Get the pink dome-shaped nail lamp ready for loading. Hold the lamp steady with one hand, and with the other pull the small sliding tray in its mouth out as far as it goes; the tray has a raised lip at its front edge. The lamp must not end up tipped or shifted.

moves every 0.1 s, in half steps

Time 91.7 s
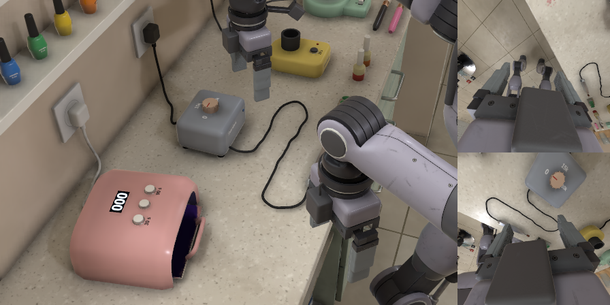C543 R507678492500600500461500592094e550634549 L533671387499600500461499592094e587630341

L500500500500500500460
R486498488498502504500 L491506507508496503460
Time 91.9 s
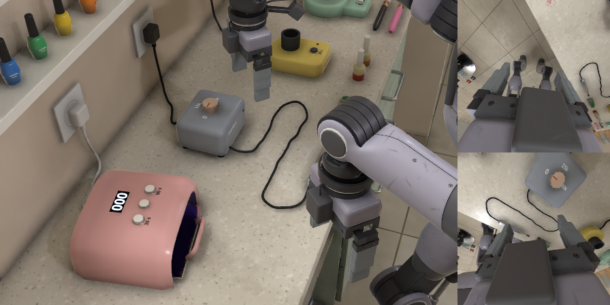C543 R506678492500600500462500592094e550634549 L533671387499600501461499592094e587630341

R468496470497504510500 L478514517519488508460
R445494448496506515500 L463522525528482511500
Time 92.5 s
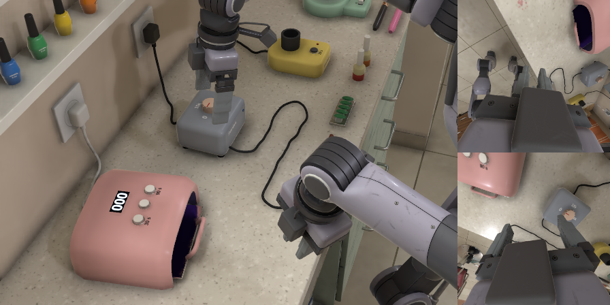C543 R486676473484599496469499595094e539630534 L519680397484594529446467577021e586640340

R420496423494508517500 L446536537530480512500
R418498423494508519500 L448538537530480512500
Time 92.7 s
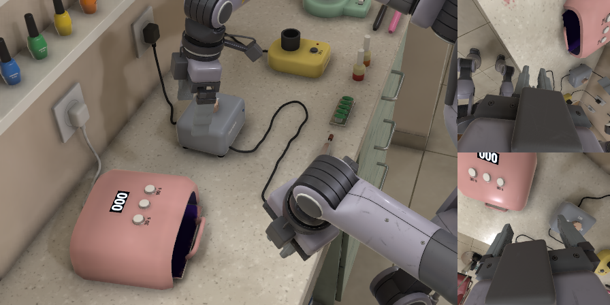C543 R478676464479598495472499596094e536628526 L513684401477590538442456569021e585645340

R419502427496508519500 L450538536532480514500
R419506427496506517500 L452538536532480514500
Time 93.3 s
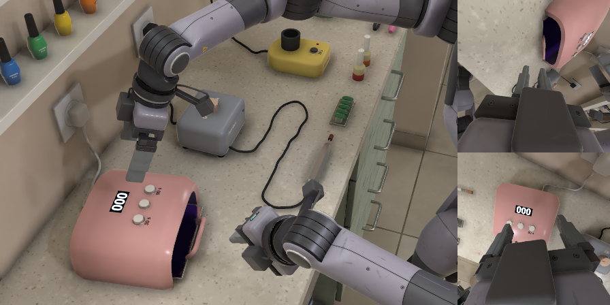C543 R453680442461592493480499598094e528632497 L498697411455569557439430536021e585662343

R429552448496508519500 L463546531532480514500
R446556466496506517500 L471538524528480513500
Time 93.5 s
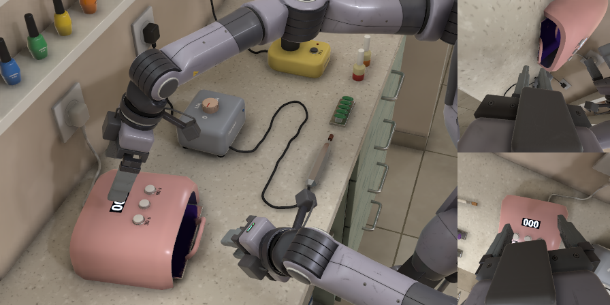C543 R446686437456589493483500598094e528636487 L495702414448560561440423524021e586668345

R466548484496506515500 L480528517526482511500
R484528498497504510500 L489514509517488508500
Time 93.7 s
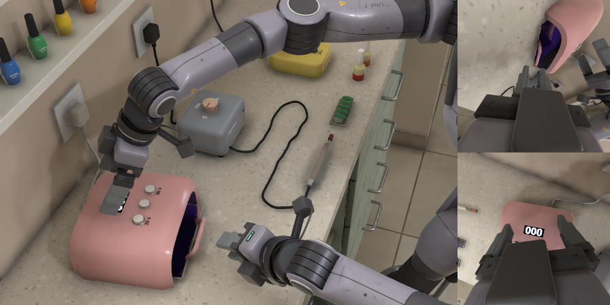C543 R443690436452587492485500599094e528640483 L493704416442552562442420513021e587673346

R494512501
hold
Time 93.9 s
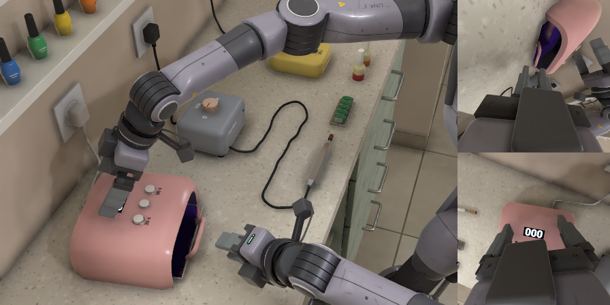C543 R443691436451587492485500599094e528641483 L493704416441551562442419512021e588675346

hold
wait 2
R500502500
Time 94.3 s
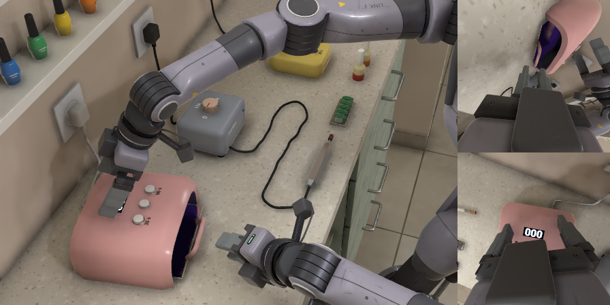C543 R443691436451587492485500599094e528641484 L493704416441551562442419512021e588674346

R502514500
R504526502
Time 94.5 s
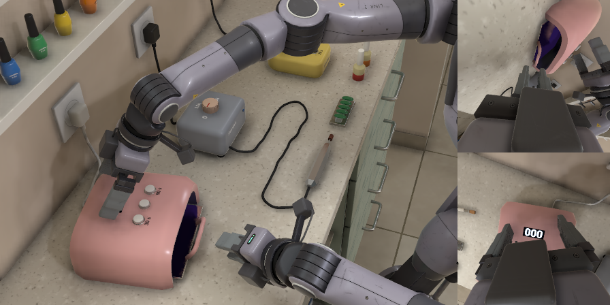C543 R443693436451587492485500599094e527641484 L493704416441551562442419512021e588674346

R506530501
R504524502500500502500
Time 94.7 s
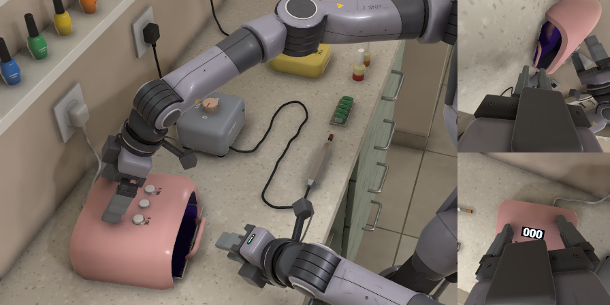C543 R443695436450586492485500599094e527642485 L493704416441551562442419512021e588674346

R504516500
hold
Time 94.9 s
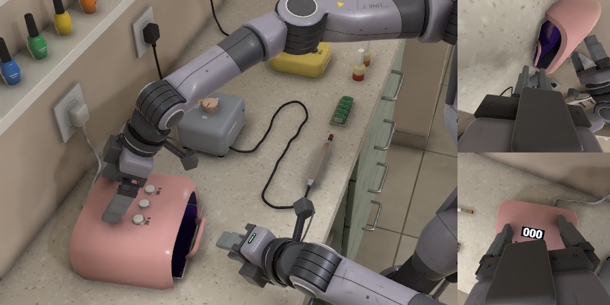C543 R443695436449586492485500599094e527642486 L493704416441551562443419512021e588674346

hold
hold
L489506507
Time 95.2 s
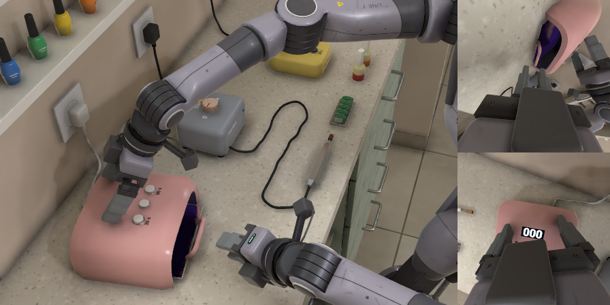C543 R443695436449586492485501599094e527642486 L493704416441551562442419512021e588674346

R504520500 L478510515
L466516522502500500500
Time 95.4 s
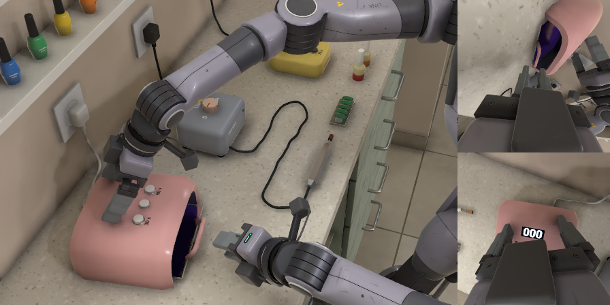C543 R443695436449585492485501599094e527642486 L491705418441551563442419512021e586675349

R504522500 L461520525
L459522527
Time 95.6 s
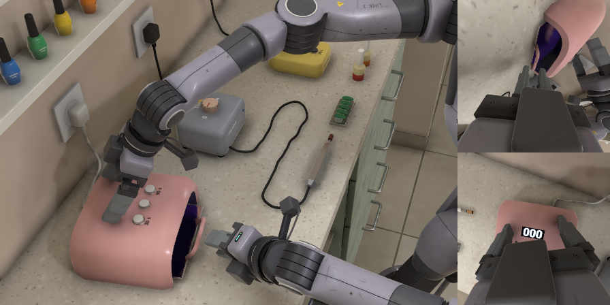C543 R443695436449585492485501599094e527642486 L487707420441551563442419511021e584676355

L461520527
L465522526
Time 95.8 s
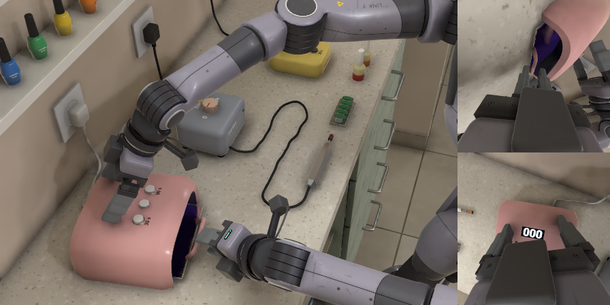C543 R443695436449585492485500599094e527642486 L483709423441551563442419511021e582675362

L469522524500498500500
L476516519
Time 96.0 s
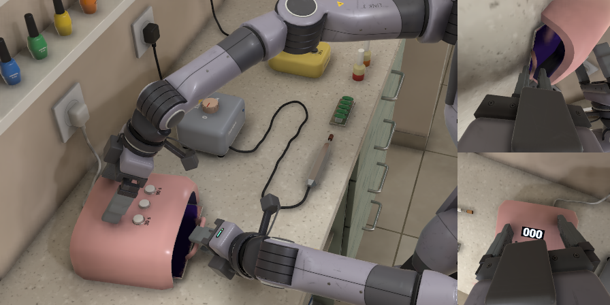C543 R443695436449585492485500599094e527642486 L480711426441551563442419511021e580675369

L485512512
L493506505
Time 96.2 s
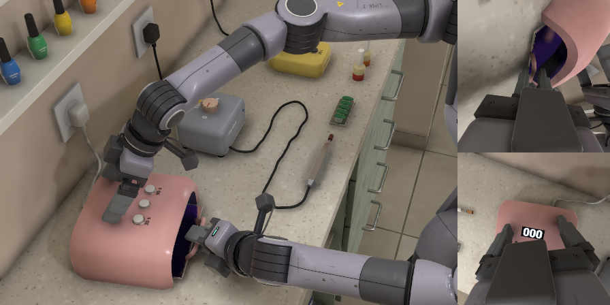C543 R443695436449585492485501599094e527642486 L479712427441551563442419511021e580674373

hold
hold
hold
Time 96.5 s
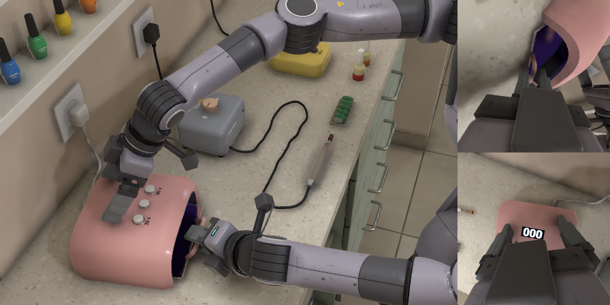C543 R443695436449585492485501599094e527642486 L478713427441551563442419511021e579674374

hold
L496502498
hold
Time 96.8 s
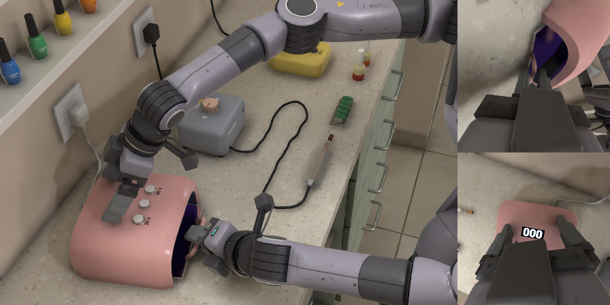C543 R443695436449585492485501599094e527642486 L478713427441551562442419511021e579674374

L496502500
hold
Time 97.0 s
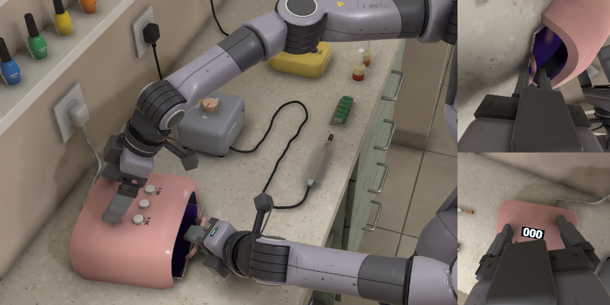C543 R443695436449585492485501599094e527642486 L478713427441551562442419511021e579674374

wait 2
L498502500500500500479
hold
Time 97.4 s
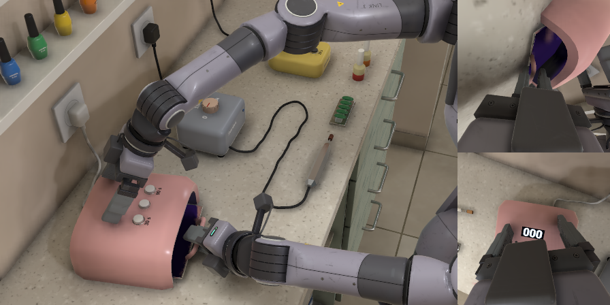C543 R443695436449585492485501599094e527642486 L478713427440550562443419511021e579674375

hold
hold
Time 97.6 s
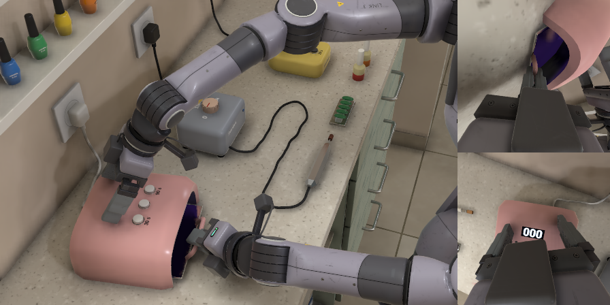C543 R443695436449585492485501599094e527642486 L478713427441551562442419511007e579674375

R504522500
hold
L504498498
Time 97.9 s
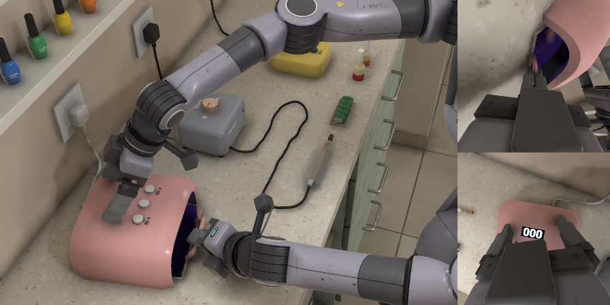C543 R443695436449585492485501599094e527642486 L478713427441551562442419511007e579674375

L515498494
L535498490
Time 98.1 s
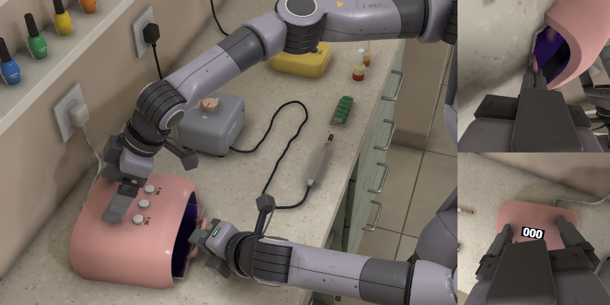C543 R443695436449585492485500599094e527642486 L480713427441551562442419511007e580675371

L553498488
L567500486
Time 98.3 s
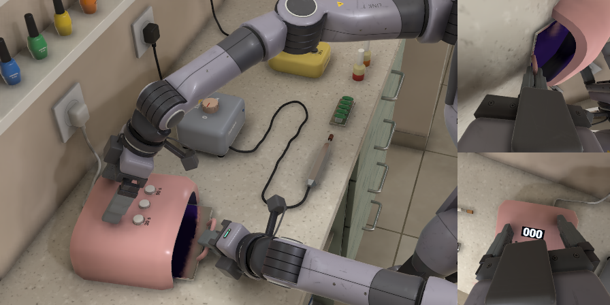C543 R443695436449586492485500599093e527642486 L485713426440551562443419511007e583677362

L569500486
L571500485
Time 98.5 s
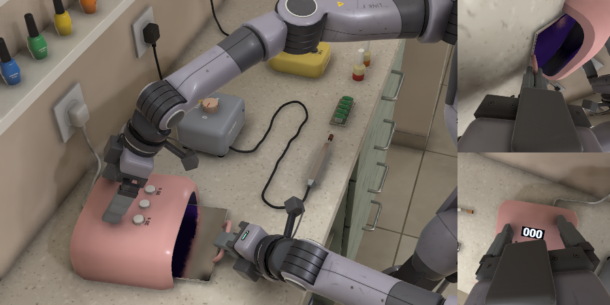C543 R443695436449586492485500599093e527642486 L492713425440551562443419511007e586678354

L571502485
L569502486
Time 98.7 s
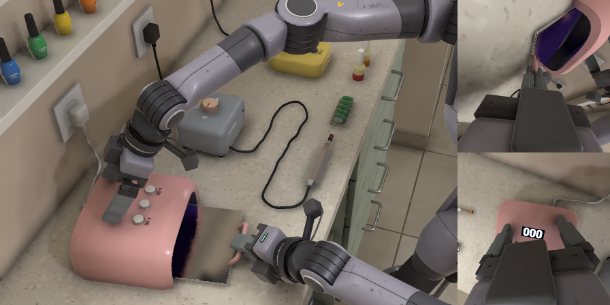C543 R443695436449586492485500599093e527642486 L499713423440551562443419511007e589678346

L563502486
L549502488
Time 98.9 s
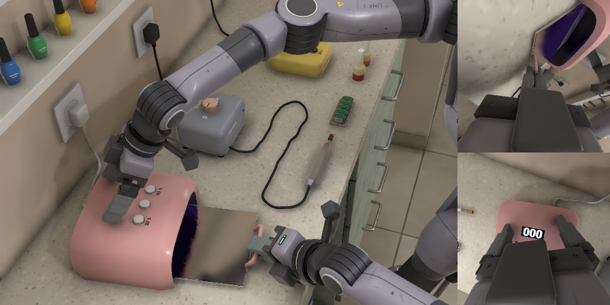C543 R444695436449586492485500599093e527642486 L506713422440551562443419511007e593679341

L533502492
L520502496
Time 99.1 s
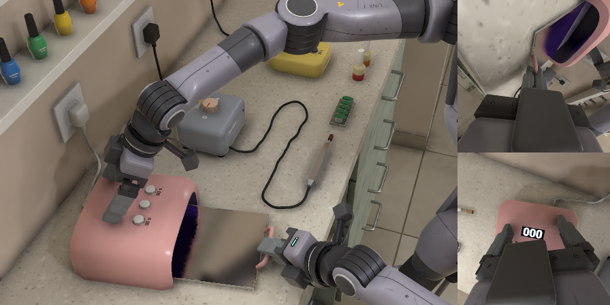C543 R444695436449586492485501599093e527642486 L510713421440551562443419511007e595680339

hold
hold
